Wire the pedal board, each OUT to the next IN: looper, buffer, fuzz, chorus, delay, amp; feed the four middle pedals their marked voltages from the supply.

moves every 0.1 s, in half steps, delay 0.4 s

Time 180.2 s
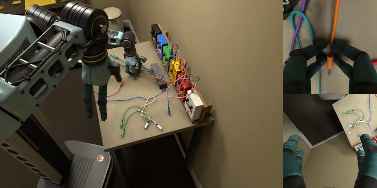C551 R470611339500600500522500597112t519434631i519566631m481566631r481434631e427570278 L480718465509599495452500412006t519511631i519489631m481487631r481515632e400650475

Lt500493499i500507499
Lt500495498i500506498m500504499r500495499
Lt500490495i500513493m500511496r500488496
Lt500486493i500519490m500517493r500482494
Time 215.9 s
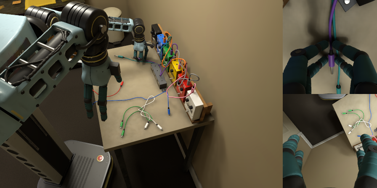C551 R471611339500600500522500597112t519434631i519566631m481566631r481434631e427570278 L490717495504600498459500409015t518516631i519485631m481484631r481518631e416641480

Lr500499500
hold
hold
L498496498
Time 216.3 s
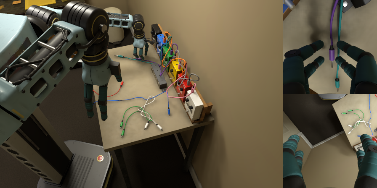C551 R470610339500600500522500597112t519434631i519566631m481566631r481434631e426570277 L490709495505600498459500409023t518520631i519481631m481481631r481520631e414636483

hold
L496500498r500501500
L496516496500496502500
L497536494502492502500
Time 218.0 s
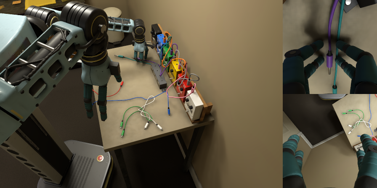C551 R470611339500600500522500597112t519434631i519566631m481566631r481434631e426570278 L490718494502600499463500407018t518517631i519482631m481482631r481518631e417641480

Lt500495500i500505500m500504500r500496500
Lt500495500i500505500m500499500
Lt500494500i500505500m500499500r500501500
Lt500494499i500505500
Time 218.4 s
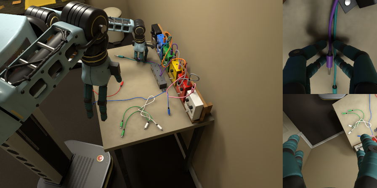C551 R470611339500600500522500597112t519434631i519566631m481566631r481434631e427570278 L490718494502600499463500407007t518511631i519488631m481486631r481515631e417641480

Lt500499499i500506499
Li500508499
Li500508499
Lt500492497i500508496m500506498r500495498
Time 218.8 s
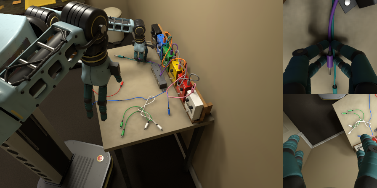C551 R470611339500600500522500597112t519434631i519566631m481566631r481434631e427570278 L490718494503600499463500407001t518508632i519491632m481486631r481514631e417641480

Lt500488495i500513492m500512495r500489496
Lt500485494i500518489m500516493r500484494
hold
Li500519490
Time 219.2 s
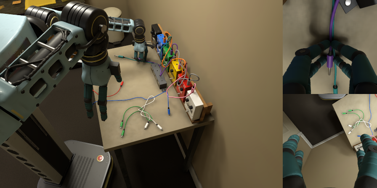C551 R471611339500600500522500597112t519434631i519566631m481566631r481434631e427570278 L490718494503600499463500407000t518510632i519494633m481486631r481515631e417641480

hold
hold
L496482502499498494500t500484492i500523486m500519491r500482491
L496462504495494487500t500483491i500525485m500520490r500481490
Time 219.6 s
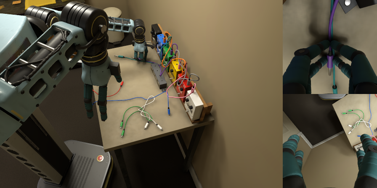C551 R470611339500600500522500597112t519434631i519566631m481566631r481434631e427570278 L490718494503600499463500407000t518508631i519493632m481489630r481512630e417641480

L496442504491488477500
L496428502488484466500
L496420504487482458500r500481491
L495416506487480454500
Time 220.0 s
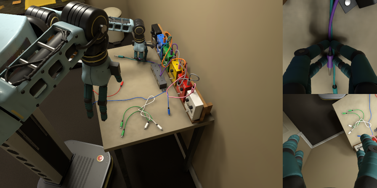C551 R471611339500600500522500597112t519434631i519566631m481566631r481434631e427570278 L490716494505600498464500407000t518508631i519493632m481489630r481512630e415640481

L497416510487478452500
L499416510487478450500
L501416512489480451500
L503418510491480451500
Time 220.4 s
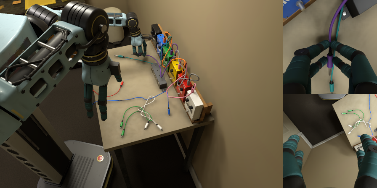C551 R470611339500600500522500597112t519434631i519566631m481566631r481434631e426570277 L490705494525596492472500404000t518508631i519493632m481489630r481512630e402640482

L507418511494480449500e445532466
L511422511494482449500
L515424512494482447500
L519428512496482447500
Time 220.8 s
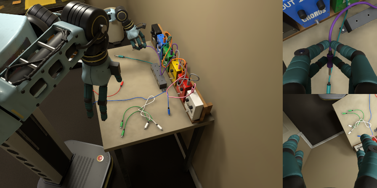C551 R471611339500600500522500597112t519434631i519566631m481566631r481434631e427570278 L491692496551586491483500401000t518508631i519493632m481489630r481512630e390645478

L525432513496480447500
L528438515498480449500
L534444516500478450500
L538452516501476452500
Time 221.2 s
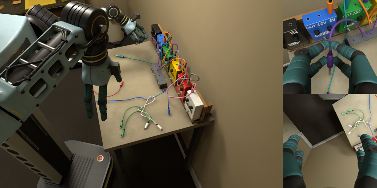C551 R470611339500600500522500597112t519434631i519566631m481566631r481434631e426570278 L494680498573568495493500400000t518507631i519493632m481489630r481512630e384650472

L542462517503474452500
L546472517505470454500
L546482519507468455500
L546490517507466456500t501486494i500520489m500515493r500486494
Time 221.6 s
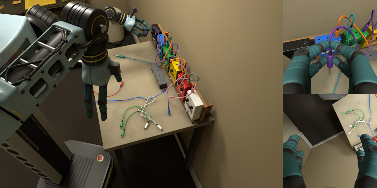C551 R471611339500600500522500597112t519434631i519566631m481566631r481434631e426570278 L500670501588547504504500400000t518507631i519493632m481489630r481512630e384657465

L546500517509464459500t500491496i500514493m500509496r500492497
L545506515510464461500t500492497i500511495m500506498r500495498
L545512513512462463500i500513494m500507497r500493498
L541516511514464467500t500491496i500514493m500509496r500492497
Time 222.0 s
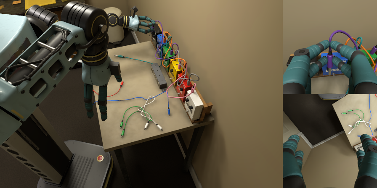C551 R471611339500600500522500597112t519434631i519566631m481566631r481434631e426570278 L508666505595523520521500402000t518507631i519492632m481489630r481512630e389664457

L528512505511474477500t500490495i500515492m500511495r500490496
L514508502508484487500t500489495i500517491m500512495r500489495
Lt500488495i500518491m500513495r500488495
Lt500490495i500516492m500511495r500490496
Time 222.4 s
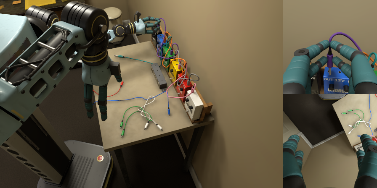C551 R471611339500600500522500597112t519434631i519566631m481566631r481434631e426570278 L515668508592502539539499408000t518507631i519492632m481488630r481513630e399670447

Lt500493497i500511495m500506498r500495498
hold
hold
L500506500500500502500
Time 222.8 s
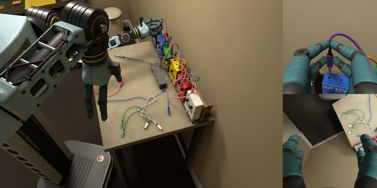C551 R470611339500600500522500597112t519434631i519566631m481566631r481434631e426570278 L517669508589496545546500411000t518507631i519492632m481488630r481512630e402671444

L500512502500500504500
L500518502502500504500
L498520500
L498522500
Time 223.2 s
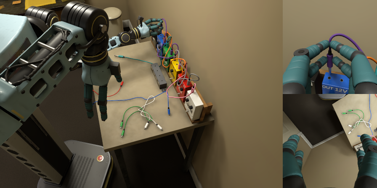C551 R471611339500600500522500597112t519434631i519566631m481566631r481434631e426570278 L518669509589496546546500411000t518507631i519492632m481488631r481512630e402671444

L498524498
L500526498
L500530500
L502532500t500492497i500512494m500508497r500494498
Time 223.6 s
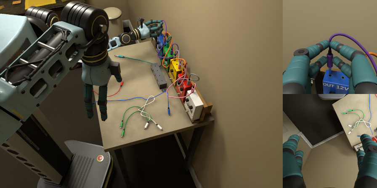C551 R471611339500600500522500597112t519434631i519566631m481566631r481434631e426570278 L518672509589497546546501411000t518507631i519492632m481488631r481512630e402671446

L502536502i500514494m500509497r500493498
L502532502
L502532502t500491496i500515493m500510496r500492497
L504532502t500490495i500516492m500511495r500490496
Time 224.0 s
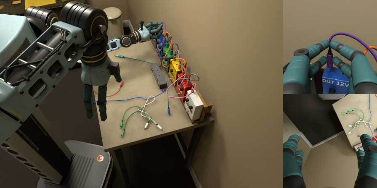C551 R470610338500600500522500597112t519434631i519566631m481566631r481434631e427570278 L518676509589497546546501411000t518507631i519492632m481488631r481512630e401669449

L504530502t500490495i500516491m500513494r500489495
Lt500489495i500518491m500514494r500488495
Lt500488494i500519490m500515493r500487494
Li500520490m500516493r500486494
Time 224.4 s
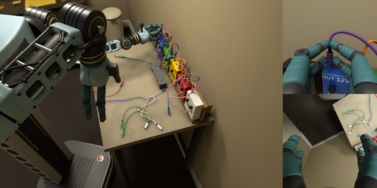C551 R470610338500600500522500597112t519434631i519566631m481566631r481434631e427570278 L518678509589495546546501411000t519506631i519493632m481488631r481512630e401668451

Lt500487493i500521488m500517492r500484493
Lt500486493i500522488m500518491r500483493
Lt500485493i500523487m500520491r500482492
Lt500485492i500524486m500521490r500481491
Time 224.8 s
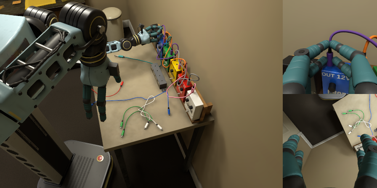C551 R470610338500600500522500597112t519434631i519566631m481566631r481434631e427570278 L518680509589496546546501411000t519506631i519493632m481488630r481512629e401668452

L502508502t500484491i500525485m500522489r500480490
L500502500t500483491i500527484m500523488r500479489
L500500500t500485492i500524486m500520490r500481491
L500496500t500489495i500518491m500514494r500487495
Lt500493497i500512494m500508497r500494498
Lt500494498i500510496m500506498r500495499
hold
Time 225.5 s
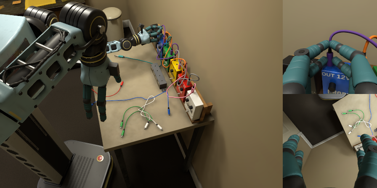C551 R470611338500600500522500597112t519434631i519566631m481566631r481434631e427570278 L518680509589497546546501411000t519506631i519493632m481489630r481512629e401668451

Lt500493497i500512495m500508497r500493498
Lt500492497i500513494m500509497r500492497
Lt500491496i500515493m500511496r500490496
Lt500493497i500513494m500509497r500492497
L500498500t500498498i500507496m500505498r500496499
Lt500506499i500496498m500498499r500502500
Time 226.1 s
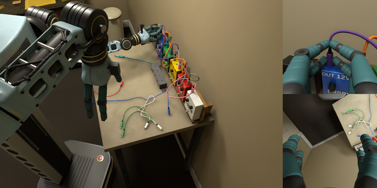C551 R470611339500600500522500597112t519434631i519566631m481566631r481434631e427570278 L518680509589497546546501411000t519506631i519493632m481488631r481512630e401669451

Lt500512500i500489499m500494500r500506501
Lt500513501i500488500m500493501r500507501
Lm500494501r500506501
Lt500504500m500497500r500503500
Lt500501500m500499500r500501500
hold
Lt500499500
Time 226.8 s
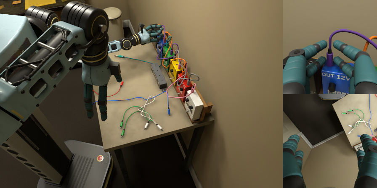C551 R471611339500600500522500597112t519434631i519566631m481566631r481434631e427570278 L518680509589497546546501411018t519518631i519484631m481482631r481518631e401669451

hold
hold
Lt500497499i500505499m500504499r500497499
L498498500t500493498i500512497m500511497r500490497
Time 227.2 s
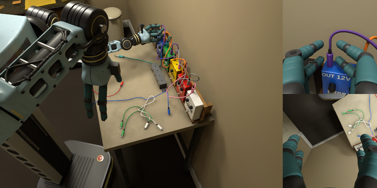C551 R471611339500600500522500597112t519434631i519566631m481566631r481434631e426570278 L518680509589497546546501411022t519519631i519481631m481481631r481519631e401669451

Lt500497499i500505499m500504499r500496499
L498496500t500501501i500498501m500499501r500501501
L498488498i500495501
L498480498i500496501m500497501
L500480500
hold
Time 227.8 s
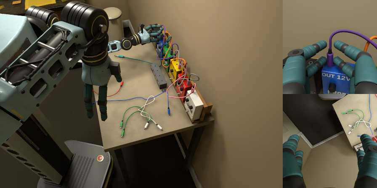C551 R471611339500600500522500597112t519434631i519566631m481566631r481434631e426570278 L518680509589497546546501411010t519514630i519488630m481486630r481515630e401669451

L500492500
hold
hold
Lt500494500i500505500m500505500r500495500
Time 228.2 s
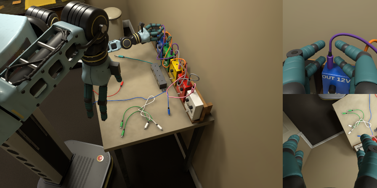C551 R471611339500600500522500597112t519434631i519566631m481566631r481434631e426570278 L518677509589497546546501411017t519517631i519483631m481483631r481517631e401669449

hold
Lt500494500i500505500r500495500
Lt500494500i500505500m500505500r500499500
Lt500494500i500505500m500500499
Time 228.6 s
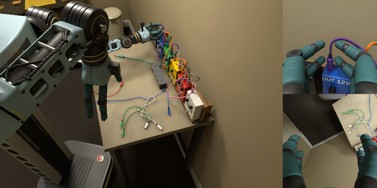C551 R471611339500600500522500597112t519434631i519566631m481566631r481434631e426570278 L518677509589497546546501411016t519516631i519484631m481483631r481517631e402669449

Lt500494500i500505500m500500499
Lt500493499i500506500
Lt500492498i500507499
Lt500492496i500509496m500506498r500493497
